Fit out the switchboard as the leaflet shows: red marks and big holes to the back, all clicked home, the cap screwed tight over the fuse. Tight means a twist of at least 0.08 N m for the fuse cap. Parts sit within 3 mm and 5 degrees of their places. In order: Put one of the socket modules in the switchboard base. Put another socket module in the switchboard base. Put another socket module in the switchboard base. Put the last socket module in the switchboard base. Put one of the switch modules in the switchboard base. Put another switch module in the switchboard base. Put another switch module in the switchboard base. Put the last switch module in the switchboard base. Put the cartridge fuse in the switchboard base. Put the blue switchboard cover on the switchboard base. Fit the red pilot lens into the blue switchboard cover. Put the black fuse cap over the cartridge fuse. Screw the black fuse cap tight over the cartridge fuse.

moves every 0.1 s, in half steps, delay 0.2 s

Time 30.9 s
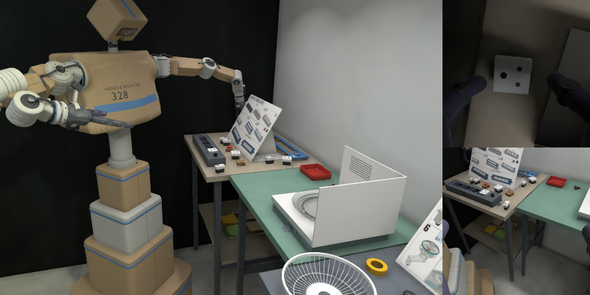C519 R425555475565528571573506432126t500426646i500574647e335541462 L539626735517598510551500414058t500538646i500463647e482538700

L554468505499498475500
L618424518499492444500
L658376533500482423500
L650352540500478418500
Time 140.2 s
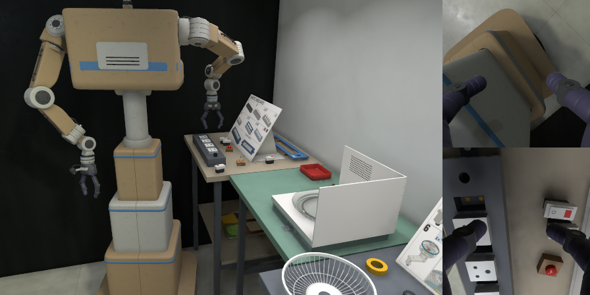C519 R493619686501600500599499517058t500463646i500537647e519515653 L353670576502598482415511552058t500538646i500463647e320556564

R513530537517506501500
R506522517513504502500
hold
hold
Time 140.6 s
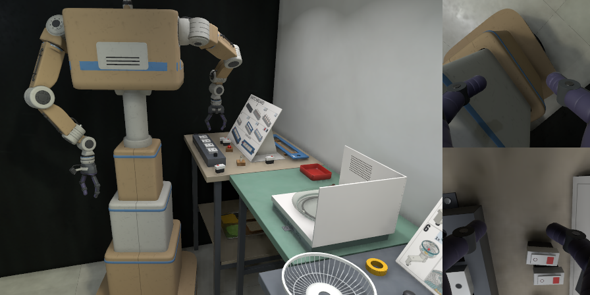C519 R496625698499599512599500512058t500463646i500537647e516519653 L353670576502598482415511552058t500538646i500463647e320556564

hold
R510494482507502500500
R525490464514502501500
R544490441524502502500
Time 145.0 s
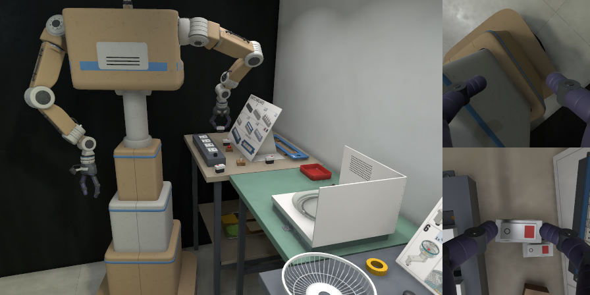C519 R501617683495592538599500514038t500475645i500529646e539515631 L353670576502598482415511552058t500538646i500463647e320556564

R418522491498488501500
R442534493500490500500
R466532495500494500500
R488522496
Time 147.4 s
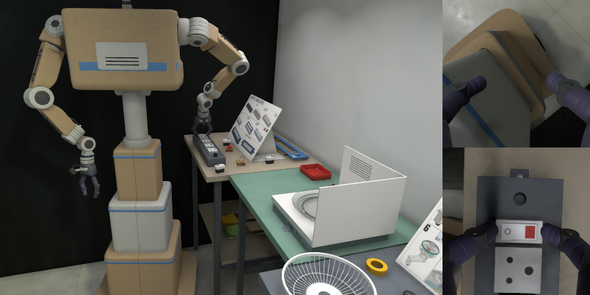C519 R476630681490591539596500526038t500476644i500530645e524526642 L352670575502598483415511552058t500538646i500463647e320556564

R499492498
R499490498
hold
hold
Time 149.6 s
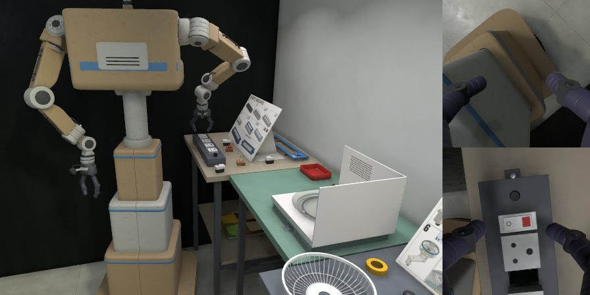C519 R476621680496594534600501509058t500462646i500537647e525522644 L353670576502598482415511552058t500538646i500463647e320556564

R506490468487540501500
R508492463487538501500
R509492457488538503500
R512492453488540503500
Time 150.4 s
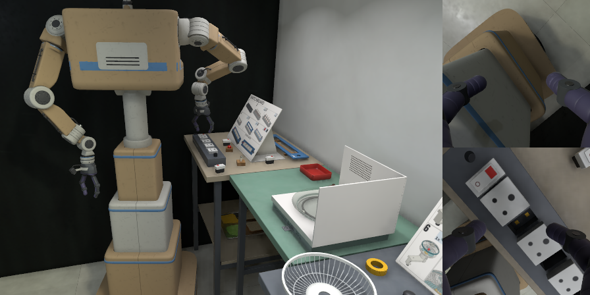C519 R480618665507598517589501454058t500462646i500537647e523524645 L353670576502598482415511552058t500538646i500463647e320556564

R516496437493540504500
R516496434495540503500
R517496431495540503500
R519498430498540504500
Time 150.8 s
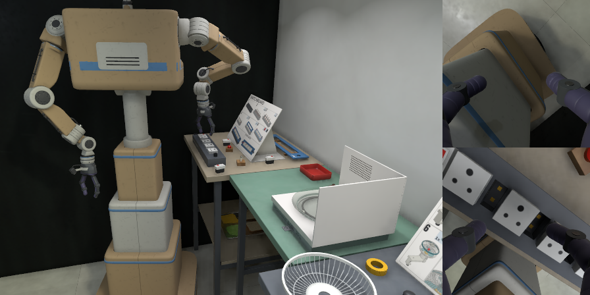C519 R484618653507599509573501431058t500462646i500537647e527525641 L353670576502598482415511552058t500538646i500463647e320556564

R519498430498540504500
R519498428498540501500
R518498429498540501500
R516500430500540500500
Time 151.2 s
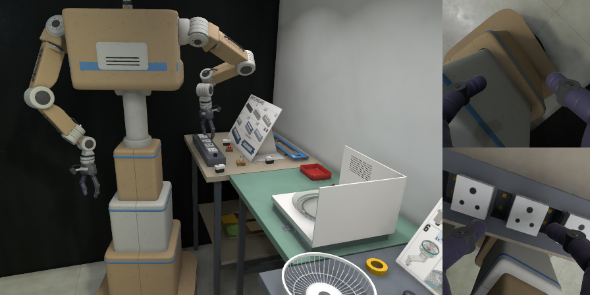C519 R488618639507600505550501413058t500462646i500537647e532525633 L353670576502598482415511552058t500538646i500463647e320556564

R517500431501538497500
R518502429500538496500
R517502431500538496500
R515502435500538493500e505508481
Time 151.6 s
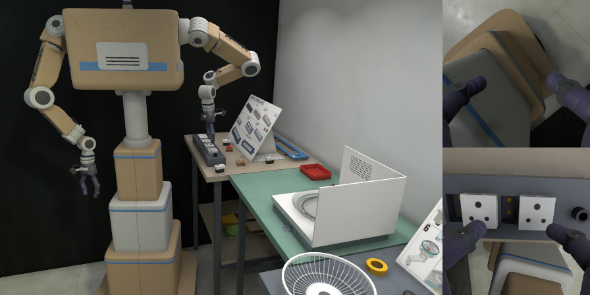C519 R492618624508600502523501403058t500462646i500537647e537526625 L353670576502598482415511552058t500538646i500463647e320556564

R515504435499540491500e498514485
R514504438499540491500e493518488
R515506440498538489500e489524493
R514506445497538488500
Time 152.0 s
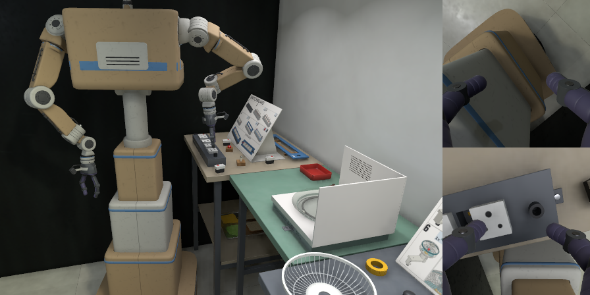C519 R496619610513599500495500400058t500462646i500537647e538528620 L353670575502598482415511552058t500538646i500463647e320556564

R513506448496538486500
R512508453494538487500e466532513
R511508456493536485500e466528530
R511508461491536485500e465520535
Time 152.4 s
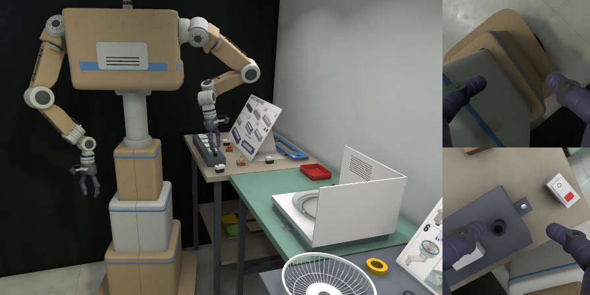C519 R499620598520598494467500405058t500462646i500537647e534534620 L353670575502598482415511552058t500538646i500463647e320556564

R510510466491536485500e470512535
R508510472489536486500e474504534
R507510473486536485500e483502526
R505510478486536485500e493502511
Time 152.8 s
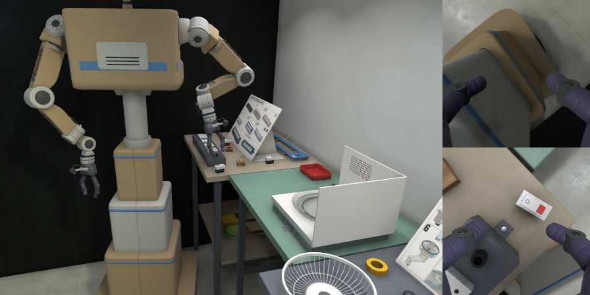C519 R501622589526595483444500417058t500462646i500537647e528538625 L353670575502598482415511552058t500538646i500463647e320556564

R504510484486536488500e499498503
R502510487484534489500
R501510490485532490500
R501508495488526491500
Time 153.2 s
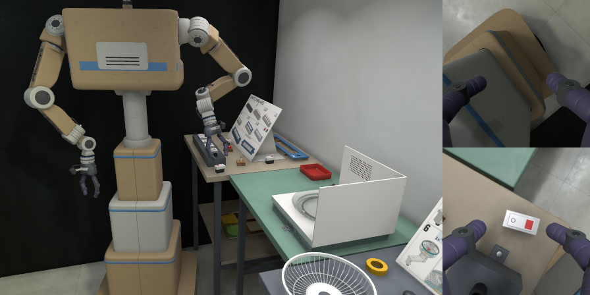C519 R503625584529590467424500435058t500462646i500537647e525538629 L353670576502598482415511552058t500538646i500463647e320556564

R501506497491518494500
R499502498496510498500
hold
hold
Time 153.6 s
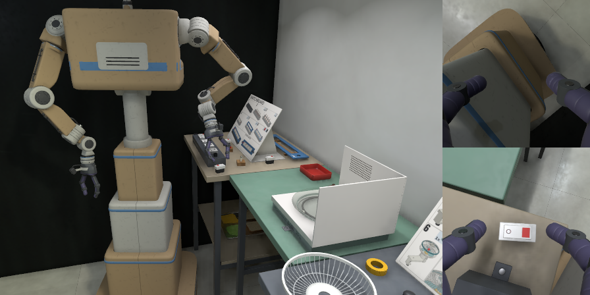C519 R503627583527584454413500450058t500462646i500537647e526538629 L353670576502598482415511552058t500538646i500463647e320556564

hold
R499506498
R497516499
R497526499498498501500
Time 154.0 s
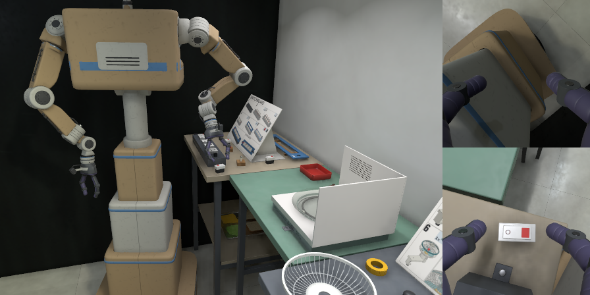C519 R503627583526584453413500452058t500462646i500537647e526538629 L353670576502598482415511552058t500538646i500463647e320556564

R497530499
R497528499500500500500
R497520499
R498510501
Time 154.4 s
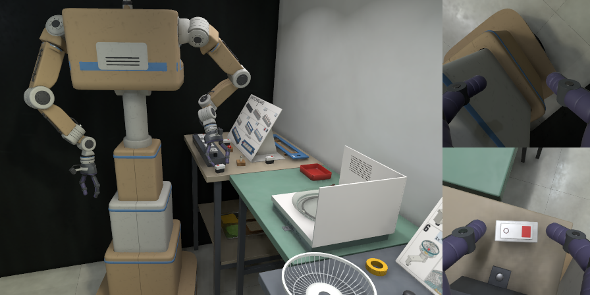C519 R503633582526584452413499451058t500462646i500537647e524540628 L353670576502598482415511552058t500538646i500463647e320556564

R500502500
hold
hold
Rt500505500i500495500
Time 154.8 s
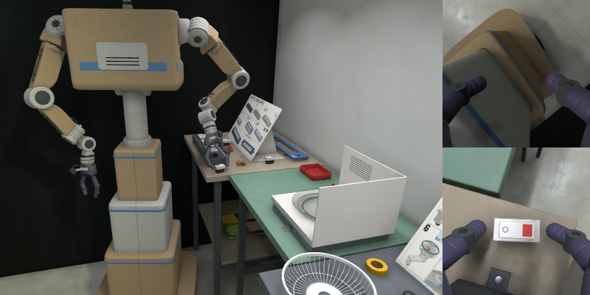C519 R503635583526584452413500451058t500462646i500537647e523541627 L353670576502598482415511552058t500538646i500463647e320556564

hold
Rt500505500i500495500
Rt500505500i500495500
Rt500505500i500495500
Rt500505500i500495500
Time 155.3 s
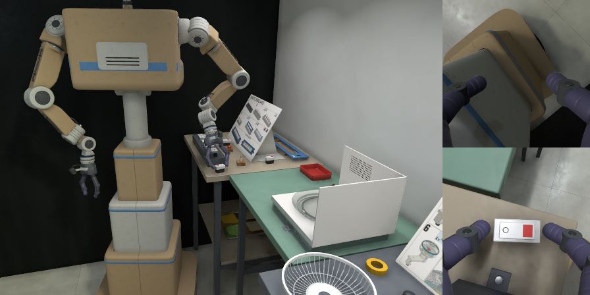C519 R503635582526584452413500451050t500467646i500533647e523541627 L353670576502598482415511552058t500538646i500463647e320556564

Rt500505500i500495500
Rt500508498i500488497
Rt500522492i500467487
Rt500535483i500451472
R497496499t500538480i500448468
R497488499i500447468
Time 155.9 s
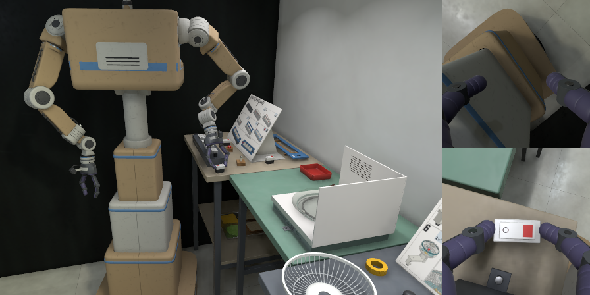C519 R503635583526584452413500451039t500473646i500528646e523541627 L353670576502598482415511552058t500538646i500463647e320556564

R500476500t500537481
R500460500500502500500
R498450501500506500500
R498454501500514500500
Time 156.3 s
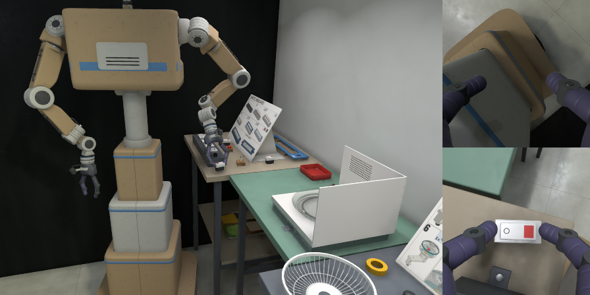C519 R503632583526584452413500451038t500474645i500529646e524540628 L353670576502598482415511552058t500538646i500463647e320556564

R499466503499524498500
R499476505499534498500
R499480510500538500500
R499484514498538501500
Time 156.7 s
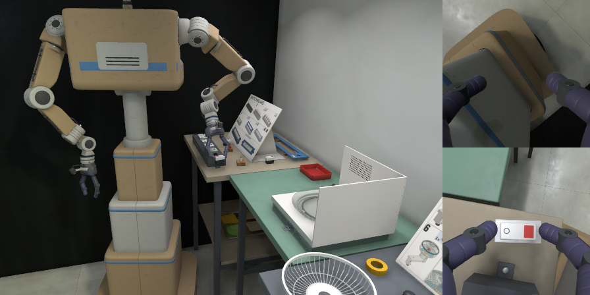C519 R502624583520584449407500463038t500474645i500529646e529535627 L353670576502598482415511552058t500538646i500463647e320556564

R496486516498540501500
R495484519500540500500
R495484522500540500500
R494486525500540500500
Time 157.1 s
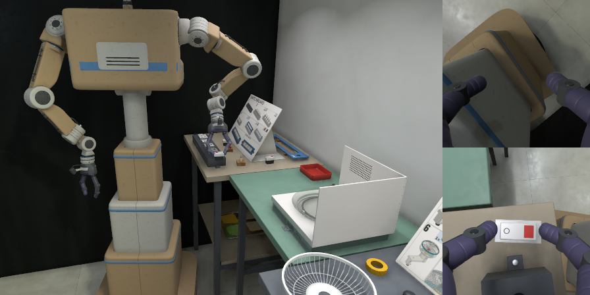C519 R502621586505584445400500491038t500474645i500529646e537528624 L353670576502598482415511552058t500538646i500463647e320556564

R494488529500540500500
R492488533500540500500
R491488531500538500500
R490488534501540502500
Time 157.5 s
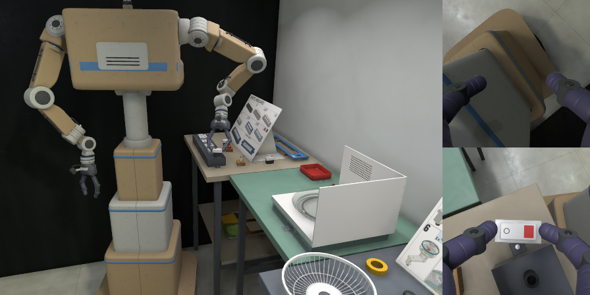C519 R501619592490584446402500519038t500474645i500529646e542521620 L353670576502598482415511552058t500538646i500463647e320556564

R491490536501540502500
R491490538500540500500
R489490539500540500500
R489490539500538500500
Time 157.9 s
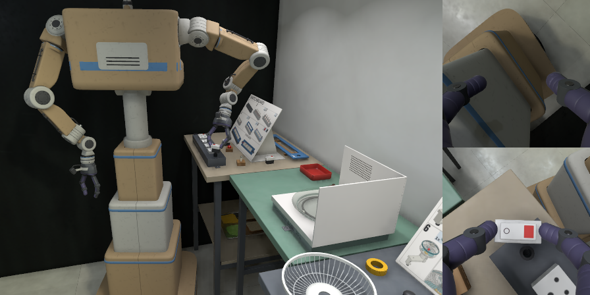C519 R498617600475584452411500546038t500474645i500529646e545516616 L353670576502598482415511552058t500538646i500463647e320556564

R488492542500538500500
R488492542500540500500
R486494543500540500500
R486494543500538500500
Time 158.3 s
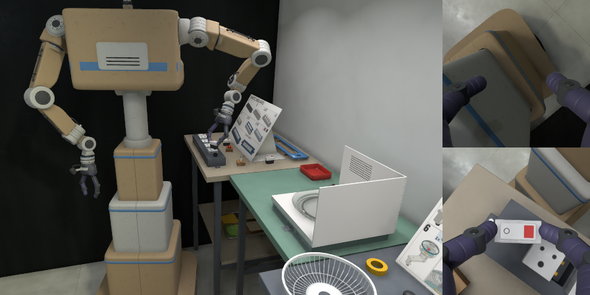C519 R496615609462584460428501569038t500474645i500529646e546514614 L353670576502598482415511552058t500538646i500463647e320556564

R488494542500536500500
R492494526501524502500
R496496509
R497498502502502499500
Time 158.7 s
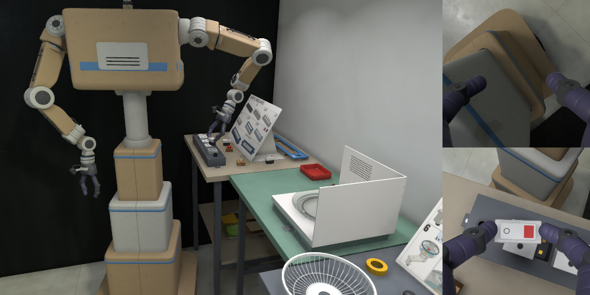C519 R494615618453584471448501586038t500474645i500529646e547512613 L353670576502598482415511552058t500538646i500463647e320556564

R497498499
hold
R498496501500502500500
R494496518500516500500
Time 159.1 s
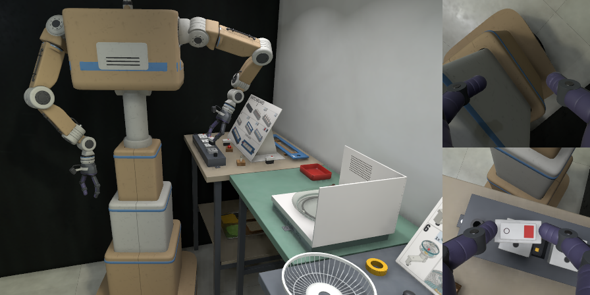C519 R493615619453584473450500587038t500474645i500529646e547512612 L353670576502598482415511552058t500538646i500463647e320556564

R488496535500530500500
R486496543500538500500
R486496546500540500500e502492499
R486496546500540500500
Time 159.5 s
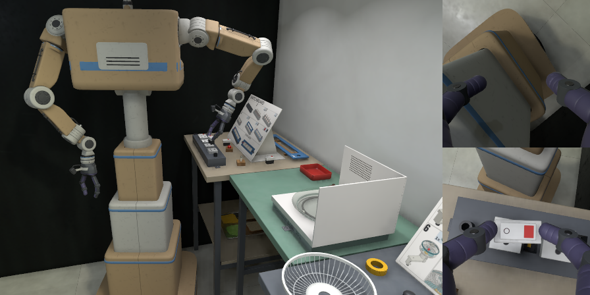C519 R492614624449584479463500593038t500474645i500529646e548511611 L353670576502598482415511552058t500538646i500463647e320556564

R485496544502538499500
R485498542502538499500
R486498543503540501500
R485498542501540502500
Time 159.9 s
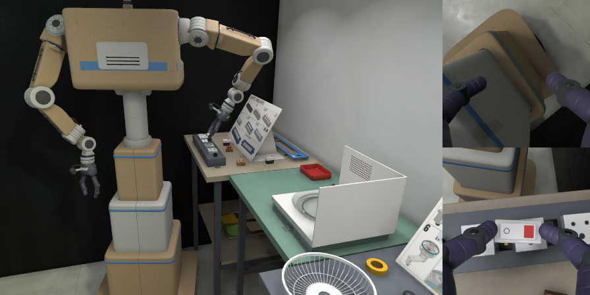C519 R489614634446584494491501600038t500474645i500529646e548510611 L353670576502598482415511552058t500538646i500463647e320556564

R485498542500540500500
R484500540500540500500
R486500539502540499500
R488500535502538499500
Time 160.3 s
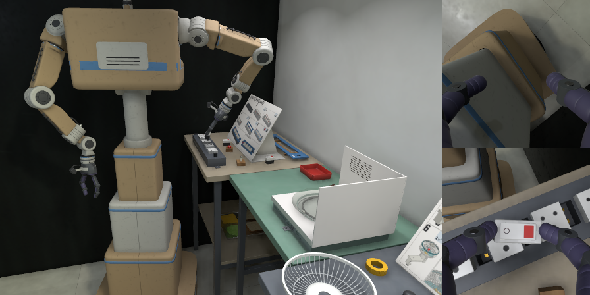C519 R487615643446584510520501598038t500474645i500529646e548511610 L353670576502598482415511552058t500538646i500463647e320556564

R487500533502538499500
R486502532500540500500
R486502532500540500500
R489502528502538499500
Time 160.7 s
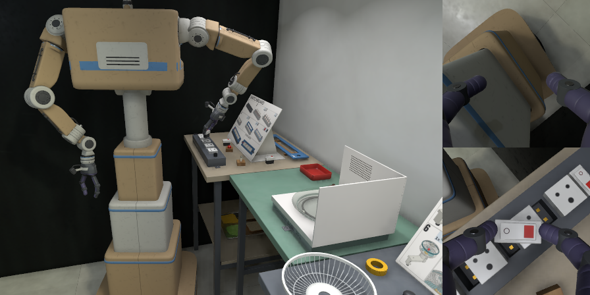C519 R485615651452584525546500589038t500474645i500529646e547514610 L353670576502598482415511552058t500538646i500463647e320556564

R489502525502540499500
R490502522500540500500
R489502521500540500500
R490504518502538499500
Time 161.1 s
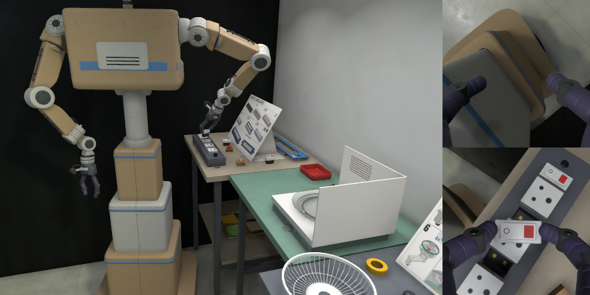C519 R483616658461584538570501571038t500474645i500529646e546518610 L353670576502598482415511552058t500538646i500463647e320556564

R492506514502538499500e486526508
R493504511502540499500
R494506509502538499500
R493512504500532500500
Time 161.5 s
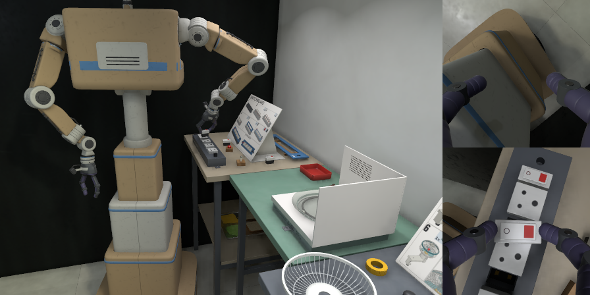C519 R482618662473584547587501549038t500474645i500529646e543523611 L353670576502598482415511552058t500538646i500463647e320556564

R497516502499526498500
R497518502500516500500
R497516499502508499500
R497508499
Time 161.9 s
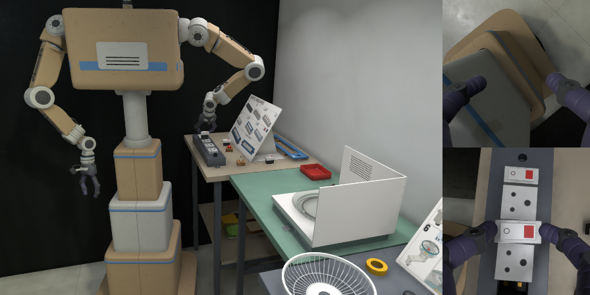C519 R481621663484584551596501529038t500474645i500529646e540529612 L353670576502598482415511552058t500538646i500463647e320556564

hold
hold
hold
R500502500
R499506503
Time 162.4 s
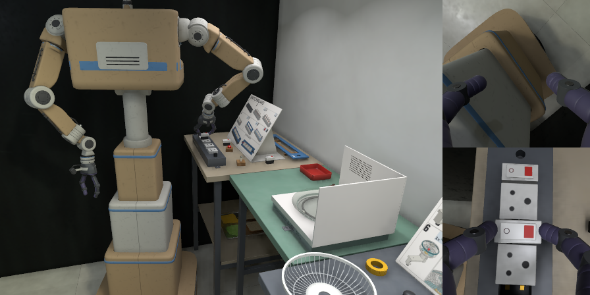C519 R481623663485584553596500527038t500474645i500529646e538532612 L353670576502598482415511552058t500538646i500463647e320556564

R499508503
R498510501
R499512498
R496512498
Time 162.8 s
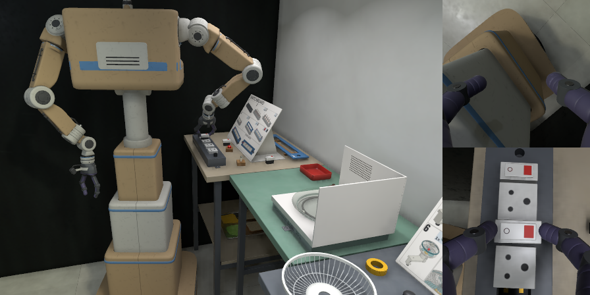C519 R481625664485584553596500527038t500474645i500529646e538532612 L353670576502598482415511552058t500538646i500463647e320556564

R499518498
R500520500t500536482i500447467
R499522498
R499520498
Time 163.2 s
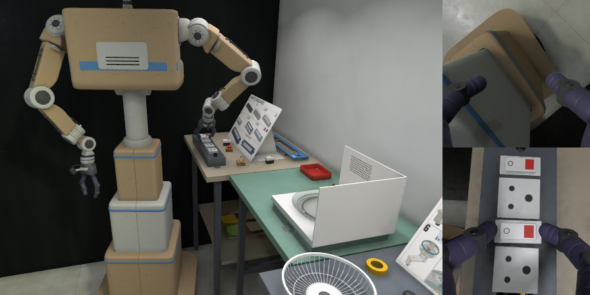C519 R481628664485584553596500527038t500474645i500529646e536534612 L353670575502598482415511552058t500538646i500463647e320556564

R501520497
R500518500
R499516498497500499500t500537481i500447469
R499514498
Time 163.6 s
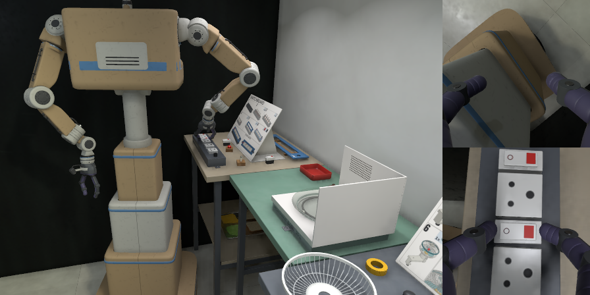C519 R481630664485583553596500527038t500474645i500528645e535536612 L352670575502598482415511552058t500538646i500463647e320556564

R502506499
R502498499
R500494500
R500492500
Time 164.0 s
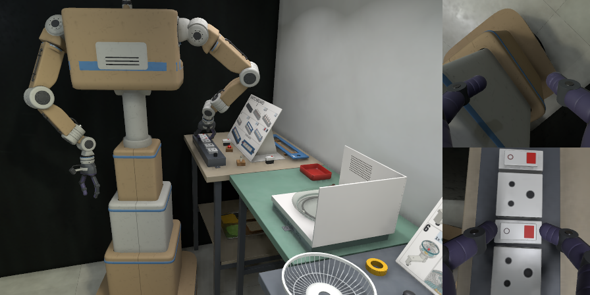C519 R481630664485584553596500527038t500475645i500529646e535536612 L353670575502598482415511552058t500538646i500463647e320556564

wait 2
Rt500529488i500457480
Rt500510497i500484496
Rt500499500i500501500
Rt500497500i500503500
Rt500496500i500505500
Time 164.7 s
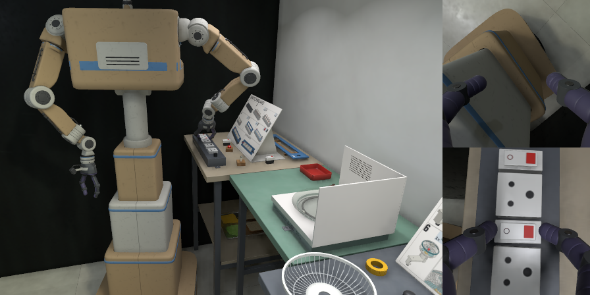C519 R481630664485584552596500527039t500474645i500529646e535536612 L353670576502598482415511552058t500538646i500463647e320556564

Rt500491500i500508500
Rt500490500i500506500
Rt500494500
R498496497i500501500
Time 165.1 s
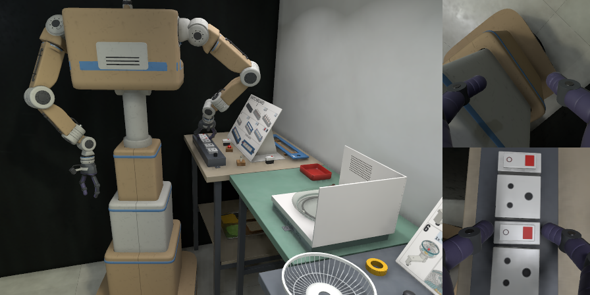C519 R481629664485584552596500527049t500468645i500534646e535535612 L353670576502598482415511552058t500538646i500463647e320556564

R498488497
R502476499
R509460504505502501500
R524450509511504503500e525466492
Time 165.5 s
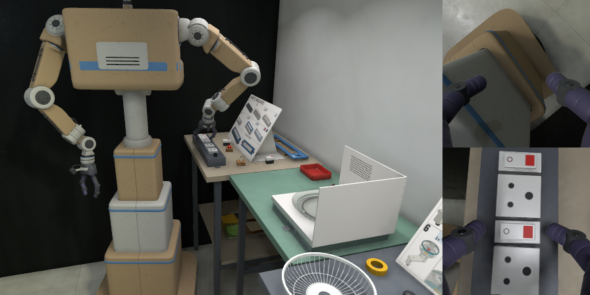C519 R481629663485584552596500527059t500462645i500537646e536535612 L353670576502598482415511552058t500538646i500463647e320556564

R550456517516504504500
R572470527519504505500
R587488532521506504500
R591502534521506504500
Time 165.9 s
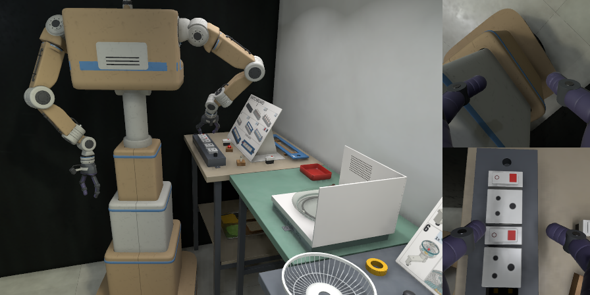C519 R487620666485580558597500525059t500462645i500537646e541529610 L353670576502598482415511552058t500538646i500463647e320556564

R584522531521504504500
R573536524519504505500
R547536516516504504500
R527530510513504502500
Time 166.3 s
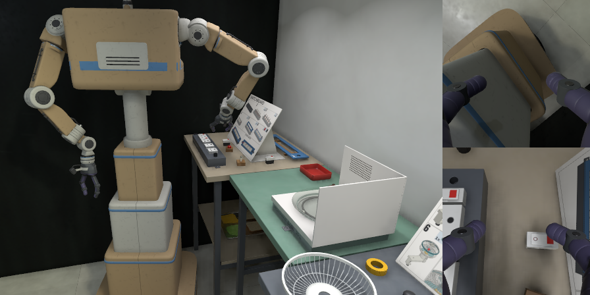C519 R505621673485570569598500522059t500462645i500537646e543526606 L353670576502598482415511552058t500538646i500463647e320556564

R509514504
R502504499
hold
hold
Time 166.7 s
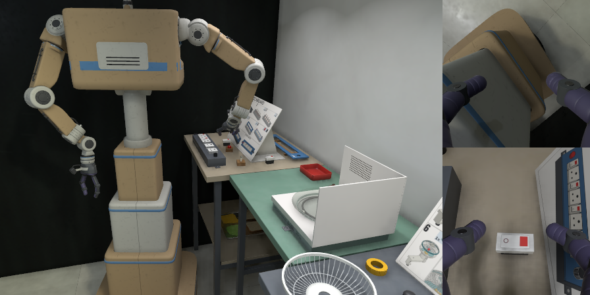C519 R513627676485564576598500520059t500462645i500537646e539532606 L353670576502598482415511552058t500538646i500463647e320556564

hold
hold
R496498500
hold
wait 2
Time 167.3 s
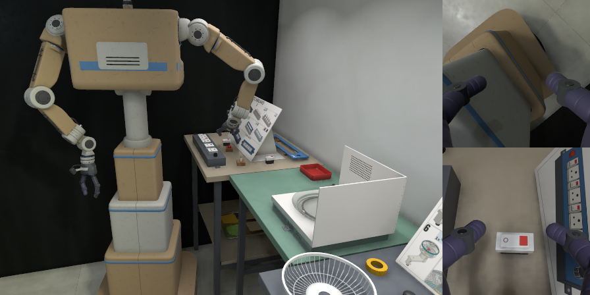C519 R513627676485564576598500519059t500462645i500537646e539532606 L353670576502598482415511552058t500538646i500463647e320556564

R497502499
R499508498
R498514497
R497520495
R498524497502498499500
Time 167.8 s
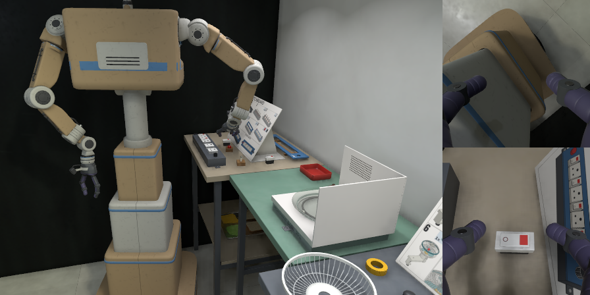C519 R513629676485564576598500519059t500462645i500537646e539533606 L353670576502598482415511552058t500538646i500463647e320556564

R499526498e481522507
R499520498500500500500
R497512499
R497506499
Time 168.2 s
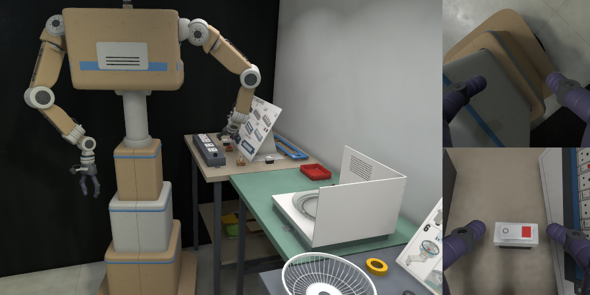C519 R513634675484563576598500520059t500462645i500537646e535538606 L353670575502598482415511552058t500538646i500463647e320556564

hold
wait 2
Rt500504500i500495500
hold
Rt500504500
